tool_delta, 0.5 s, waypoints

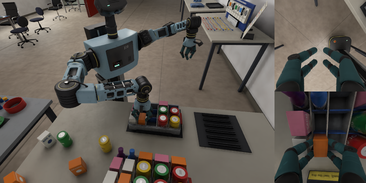R -11 610 490, -5 100 0, 98 5 -17, 31, tips 19 -22 130, 19 25 131, -19 24 131, -19 -23 130. L 321 473 895, 0 100 0, -82 0 -57, 14, tips 18 15 131, 19 -15 131, -19 -16 131, -19 15 131. Base. Camera 703, -4 66 75, 100 6 0

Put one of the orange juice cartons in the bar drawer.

R500499500501500501505t500497500i500502500m500502500r500497500 L500500500501500500501t500500499i500500500m500500500r500500500 B500500501
